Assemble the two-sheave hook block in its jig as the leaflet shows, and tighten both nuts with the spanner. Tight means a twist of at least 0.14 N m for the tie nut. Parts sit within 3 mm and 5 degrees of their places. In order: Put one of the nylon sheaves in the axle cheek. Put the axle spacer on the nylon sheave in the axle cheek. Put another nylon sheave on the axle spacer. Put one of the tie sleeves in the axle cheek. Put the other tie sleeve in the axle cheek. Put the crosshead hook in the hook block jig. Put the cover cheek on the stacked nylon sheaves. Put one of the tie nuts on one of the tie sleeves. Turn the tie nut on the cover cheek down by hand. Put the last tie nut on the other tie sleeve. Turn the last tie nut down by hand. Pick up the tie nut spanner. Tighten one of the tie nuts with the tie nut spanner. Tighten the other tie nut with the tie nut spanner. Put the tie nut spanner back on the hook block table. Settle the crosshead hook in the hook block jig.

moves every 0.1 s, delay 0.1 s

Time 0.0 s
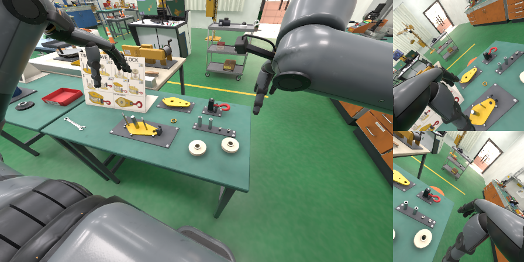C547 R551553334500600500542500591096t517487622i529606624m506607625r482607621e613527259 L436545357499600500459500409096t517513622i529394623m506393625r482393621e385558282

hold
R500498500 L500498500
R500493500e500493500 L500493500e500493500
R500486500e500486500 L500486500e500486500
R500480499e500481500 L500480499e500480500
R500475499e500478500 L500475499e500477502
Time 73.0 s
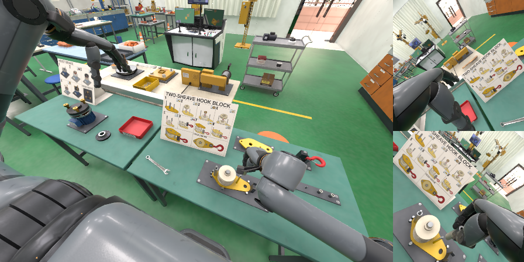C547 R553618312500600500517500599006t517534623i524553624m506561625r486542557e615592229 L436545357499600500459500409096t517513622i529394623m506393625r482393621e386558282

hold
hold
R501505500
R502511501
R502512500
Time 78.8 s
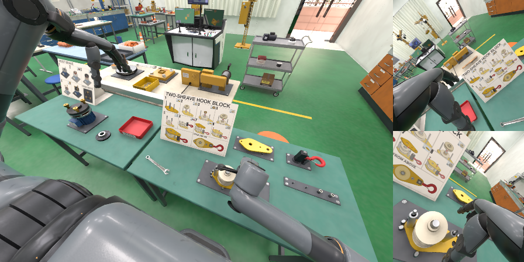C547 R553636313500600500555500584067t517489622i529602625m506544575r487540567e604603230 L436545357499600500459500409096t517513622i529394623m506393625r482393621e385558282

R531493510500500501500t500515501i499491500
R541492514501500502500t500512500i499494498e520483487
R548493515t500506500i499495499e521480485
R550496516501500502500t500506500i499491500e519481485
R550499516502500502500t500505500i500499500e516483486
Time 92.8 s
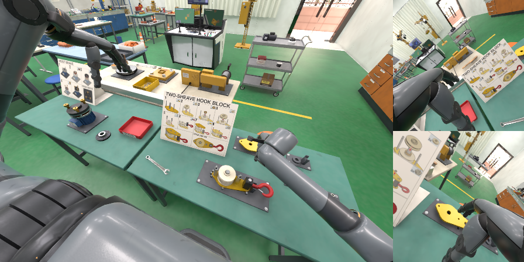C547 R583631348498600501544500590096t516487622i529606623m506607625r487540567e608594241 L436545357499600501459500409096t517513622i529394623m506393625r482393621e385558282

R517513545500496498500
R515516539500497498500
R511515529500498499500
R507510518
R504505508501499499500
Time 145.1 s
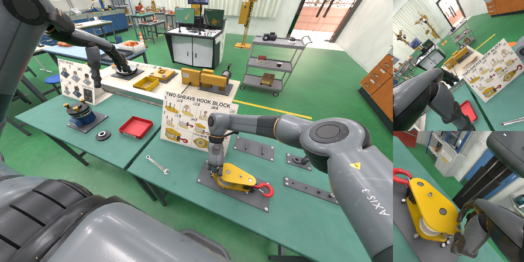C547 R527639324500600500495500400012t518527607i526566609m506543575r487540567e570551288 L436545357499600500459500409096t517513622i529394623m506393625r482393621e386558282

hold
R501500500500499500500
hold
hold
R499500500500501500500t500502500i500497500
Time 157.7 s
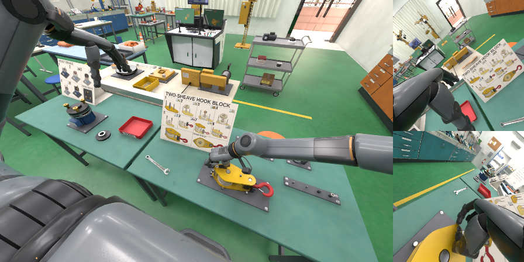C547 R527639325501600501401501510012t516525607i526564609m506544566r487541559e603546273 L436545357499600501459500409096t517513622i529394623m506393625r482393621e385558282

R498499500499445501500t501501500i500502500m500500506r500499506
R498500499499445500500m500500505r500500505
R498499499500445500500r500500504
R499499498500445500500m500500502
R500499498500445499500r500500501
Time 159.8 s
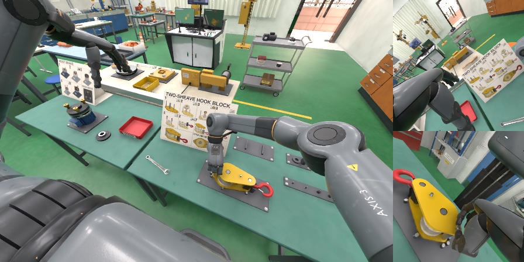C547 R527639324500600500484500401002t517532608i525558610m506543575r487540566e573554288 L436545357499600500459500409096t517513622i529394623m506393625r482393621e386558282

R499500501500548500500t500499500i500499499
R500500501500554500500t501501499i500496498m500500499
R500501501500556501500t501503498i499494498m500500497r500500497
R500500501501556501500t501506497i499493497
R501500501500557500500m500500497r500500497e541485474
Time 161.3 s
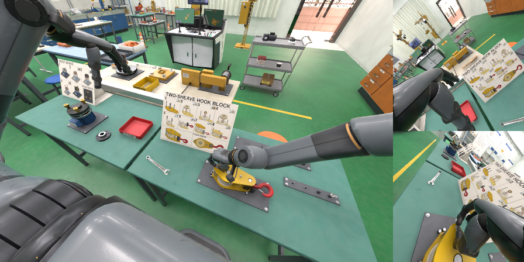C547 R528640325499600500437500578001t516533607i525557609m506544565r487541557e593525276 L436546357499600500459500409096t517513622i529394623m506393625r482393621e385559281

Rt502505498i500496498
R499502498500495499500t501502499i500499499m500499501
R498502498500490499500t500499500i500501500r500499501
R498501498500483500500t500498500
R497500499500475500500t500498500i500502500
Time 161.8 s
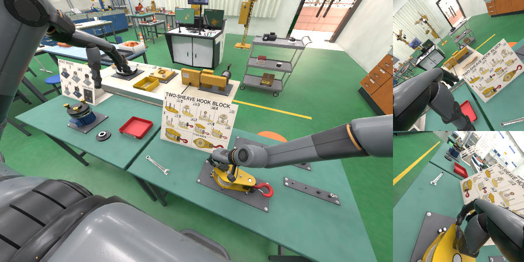C547 R528640325500600500430500571002t516532607i525557609m506543565r487542557e597530275 L436546357499600500459500409096t517513622i529394623m506393625r482393621e385559282

R498500501500463500500t500498500i500503500
R499500501500452500500t501495500i501507500m500500502r500500501
R500500501500446501500t501493501i501507500m500500505r500499505
R499500501500445501500t501495500m500500506r500499506
R497500500500445501500t501500500m500500506r500499506
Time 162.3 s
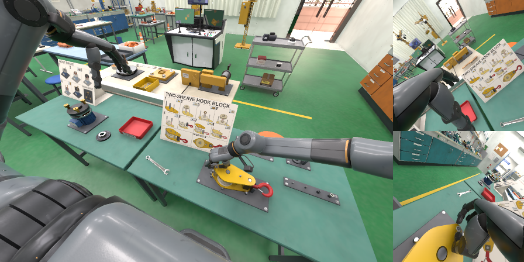C547 R527640325500600500400500500012t516525608i526564609m506543568r487541560e602552273 L436546357499600501459500409096t517513622i529394623m506393625r482393621e385559282

R498499499500445500500m500501505r500500504
R499499498500445500500r500500503
R499499499500444500500e451501524
R500500498500444499500m500500501
R500499499500447499500
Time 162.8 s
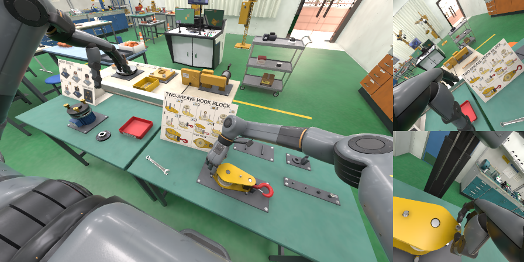C547 R527640324499600501447500415012t517526608i526566609m506544574r487540566e580555285 L436545357499600500459500409096t517513622i529394623m506393625r482393621e385558282

R500499499499459499500
R500499499500472499500
R501500499500486499500
R501500500500495499500
hold
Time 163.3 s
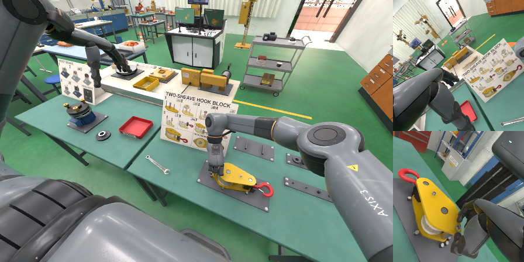C547 R527639324499600499499499400012t517526608i526566609m506544575r487540566e570554288 L436545357499600500459500409096t517513622i529394623m506393625r482393621e386558282

hold
R500500500500501500500t500503500i500498500
R500500500500502500500t500505500i500496500
R500500500501503500500i500496500
R500499500501503500500i500495500
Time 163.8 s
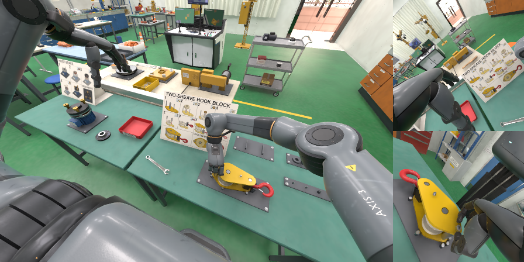C547 R527639324500600500497500400008t517529608i525563609m506544575r487540566e571554288 L436545357499600500459500409096t517513622i529394623m506393625r482393621e386558282

R500499500500503500500t500502500i500496500
R500500500500505500500i500496500
R500500500500511500500t500502500i500495500
R500500500500518500500t500503500i500501500
R499501501500533500500t500504500
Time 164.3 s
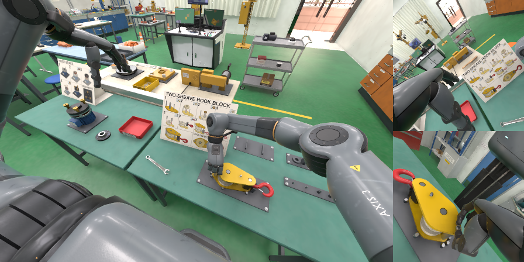C547 R527639324500600500484500401002t517533608i525558609m506544575r487540566e574555287 L436545357499600500459500409096t517513622i529394623m506393625r482393621e386558282

R499501502500548500500t500500499i500499499
R500501501500555500500t500501499i499495499m500500499r500500499e546497482
R500500500500557501500t501503498i500493498m500500497r500500497
R501500501500556501500t501505497i499493497
R501500501500556501500t502507497m500500497r500500497
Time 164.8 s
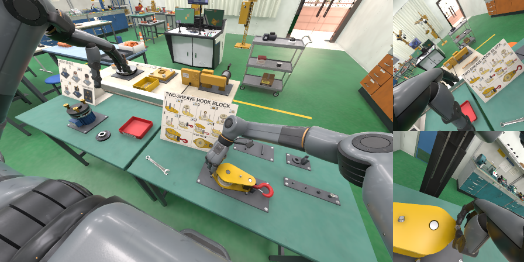C547 R527640325501600500412501452002t517533608i525557609m506544573r487540565e596554278 L436546357499600500459500409096t517513622i529394623m506393625r482393621e385559282

R501501500500556500500m500500497r500500497
R501501500500556500500m500500497
R501501499500557500500m500500497r500500497
R500501497500554501500
R500501497500542501500m500500497r500500497
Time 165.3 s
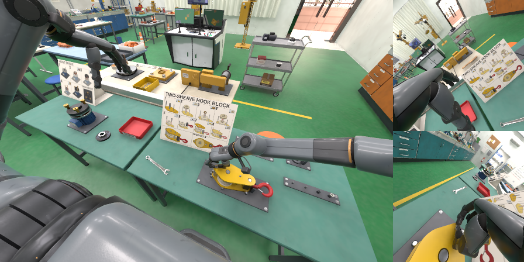C547 R528640326501600500414501551002t516532607i525557609m506544569r487540560e601535273 L436545357499600500459500409096t517513622i529394623m506393625r482393621e385559282

R501501498500528500500
R501501498500514499500
Rm500500497r500501499
hold
hold
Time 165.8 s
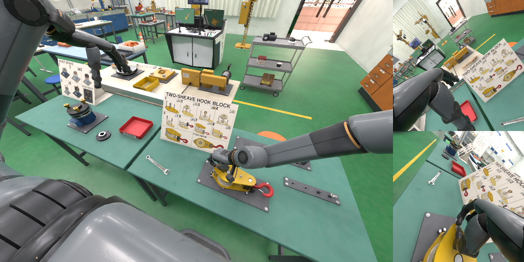C547 R528640325499600500437499578002t516532608i525557609m506544565r487541558e592524277 L436546357499600500459500409096t517513622i529394623m506393625r482393621e385559282

R499501498500495499500t502505498i500496498m500501499r500501499
R498501498500490500500t501502499i500498499m500500501r500500499
R498500498500483500500t500499500i500501500r500499500
R498500500500476500500t500498500i500502500r500499501
R498500501500463500500t500497500i500503500
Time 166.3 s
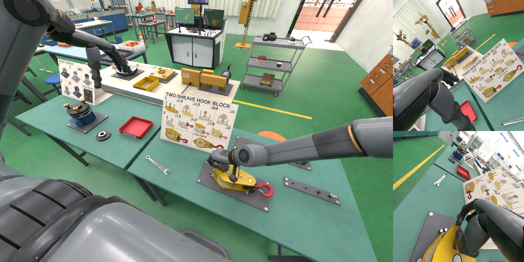C547 R528640325500600500424500564002t516532607i525557608m506544565r487541557e600534273 L436546357499600500459500409096t517513622i529394623m506393625r482393621e385559282

R499500502500452500500t500497500i500503500e519557490
R500500502500446501500t500495501i500507500m500500502r500500502
R498499501500445501500t501496500m500500505r500500505
R498499500500446501500t501498500i500505501m500499507r500499506
R498500499500445500500m500500506r500500506
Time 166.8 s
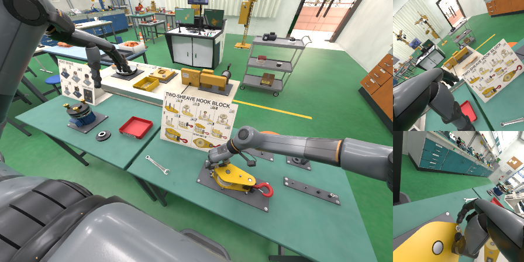C547 R527640325500600501402500480012t516526608i526564608m506544568r487540561e599555275 L436545357499600500459500409096t517513622i529394623m506393625r482393621e385558282

R499500498500445500500t501501500m500500505r500500504
R500499499500445500500
R500499499500445499500m500500502
R500499499500447499500r500500501
R500499499500459499500
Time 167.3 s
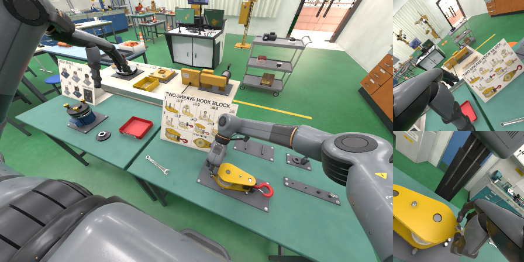C547 R527640324499600500465500406012t517526608i526566609m506543574r487540566e576557286 L436545357499600500459500409096t517513622i529394623m506393625r482393621e385558282

R501499499500473499500
R502500500500487498500
R501500500500496499500
hold
hold
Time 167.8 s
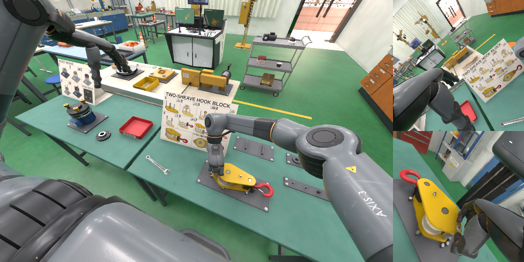C547 R527640324499600499499499400012t517526608i526566609m506543574r487540567e571556288 L436545357499600500459500409096t517513622i529394623m506393625r482393621e385558282

Rt500503500i500497500
R500500500500502500500t500505500i500495500
Ri500494500
R500500500501503500500i500494500
R500500500501504500500t500502500i500494500
R500500500500505500500i500494500
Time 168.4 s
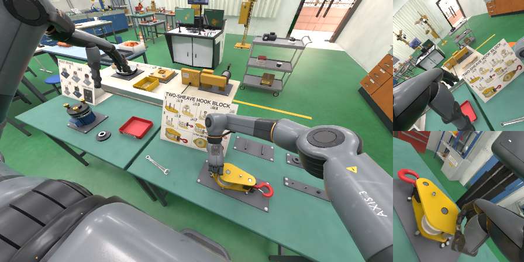C547 R527640324500600500495500400004t517531608i525559610m506543574r487540567e572556288 L436545357499600500459500409096t517513622i529394623m506393625r482393621e385558282

R500499501500510500500t500502500i500500499
R499500502500518500500t500503500
R499501502500534500500t500501499i500496498e524500493
R499501501500548500500t500502498i499493497m500500498r500500498
R501500501500555500500t500504497i499491496m500500497r500500497
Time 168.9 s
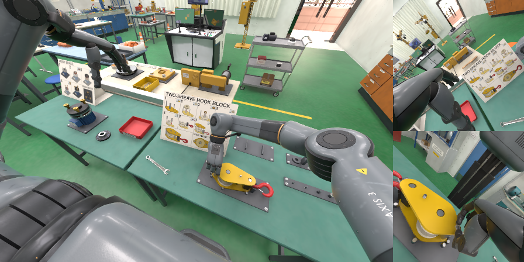C547 R527640324500600500457500410001t517533608i525558609m506543574r487540567e582556284 L436546357499600500459500409096t517513622i529394623m506393625r482393621e386559282

R501500502500556501500t501504498
R501500502500557501500i499493497m500500497r500500497
R501500502500557500500t502505498m500500497r500500497
R502500501500557500500m500500497
R502500500500556501500m500500497r500500497
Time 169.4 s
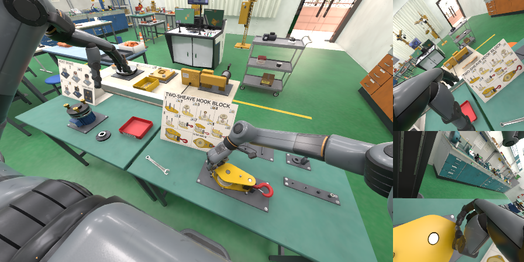C547 R527640325501600500400501491002t517532607i525556609m506544570r487540562e603552272 L436546357499600500459500409096t517513622i529394623m506393625r482393621e385559282

R502501498500554501500
R501501497500551500500m500500497r500501497
R501501497500541500500
R501501497500529500500m500500497r500501498e460453515
R502501497500516499500
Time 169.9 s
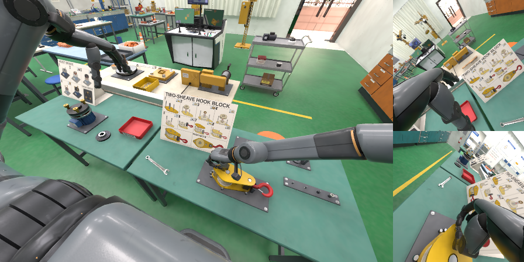C547 R528640325499600500430499571002t516531607i525555609m506544566r487541558e594526276 L436546357499600500459500409096t517513622i529394623m506393625r482393621e385559282

R502501498
Rt502506498m500501499r500501499
hold
Rt502505498i500495497
R500501499500497500500t501502499i500498499
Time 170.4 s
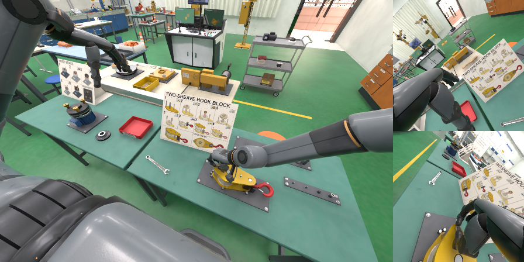C547 R528639325500600500437500577001t517532607i525556609m506545564r486542557e591523277 L436545357499600500459500409096t517513622i529394623m506393625r482393621e385558282

R500501499500492500500t500499500i500501500m500499501r500499501
R499501499500485500500t500498500
R498501499500477500500t500498500i500502500
R498500500500465500500t500497500i500502500
R499499501500454500500t500495500i500505500
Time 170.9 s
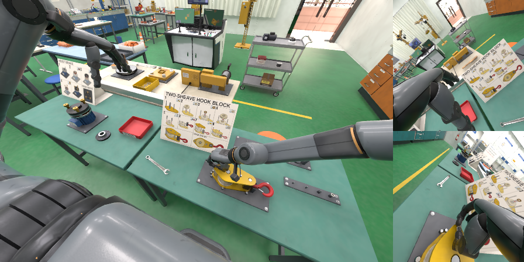C547 R527639325500600500418500557004t516530607i525557609m506544564r487541557e603539272 L436545357499600500459500409096t517513622i529394623m506393625r482393621e385558282

R501499502500448501500t500492502i501509500m500500505r500499504
R499499501500445501500t501495501m500500506r500499505
R497499500500445501500t501500500m500500506r500499506
R497499499500445500500t501504499m500500506r500500505
R498500499499445500500r500500504
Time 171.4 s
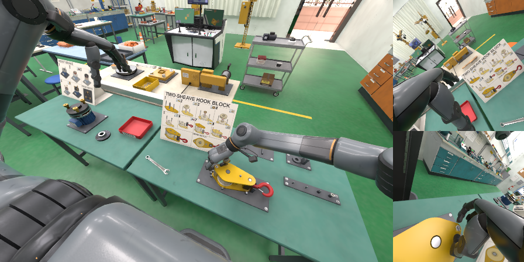C547 R527639325500600501406500465014t517524608i526566609m506543571r487540563e596556277 L436545357499600500459500409096t517513622i529394623m506393625r482393621e385558282

R499499499499445500500t500502500
R500499499500445499500
R500499499500446499500m500501501r500500501
R499499499500456499500
R500499499500470499500
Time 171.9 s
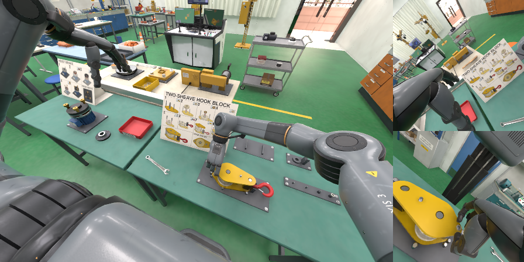C547 R527639324499600500478499402012t517527608i526566609m506544575r487540566e574557287 L436545357499600500459500409096t517513622i529394623m506393625r482393621e385558282

R500500499500484499500
R501500500
hold
R500500500501500500500
hold
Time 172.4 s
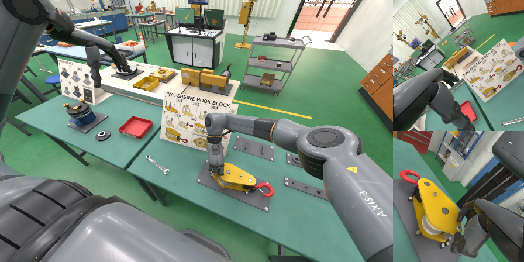C547 R527639324500600499499499400012t517527608i526566609m506544575r487540567e571556288 L436545357499600500459500409096t517513622i529394623m506393625r482393621e385558282

hold
Rt500501500i500498500
R500500500500502500500t500504500i500495500
Ri500495500
R500500500500503500500t500504500i500495500
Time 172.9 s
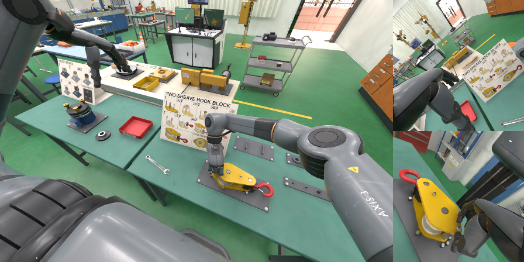C547 R527639324500600500497500400007t517529608i525562609m506544575r487540567e571556288 L436545357499600500459500409096t517513622i529394623m506393625r482393621e385558282

R500499500500504500500i500494500
R500500500500505500500i500495500
R500500500500510500500t500502500i500494500
R500500501500518500500t500503500i500500499
R499500501500532500500t500504500e522499494
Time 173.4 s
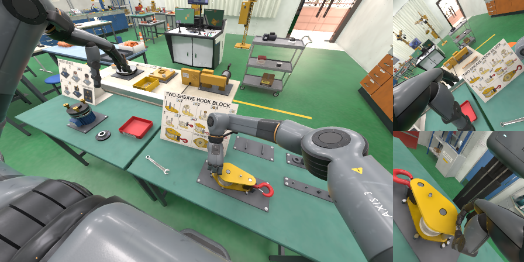C547 R527639324500600500480500402002t517533608i525557610m506544575r487540567e575557287 L436545357499600501459500409096t517513622i529394623m506393625r482393621e385558282

R499501502500545500500t500504500
R499501502500551500500t500500499i500496499
R500501501500553501500t500502498i499493498m500500498r500500498
R500500500500553501500m500500497r500500497
R501500501500553501500t501505497i499494497
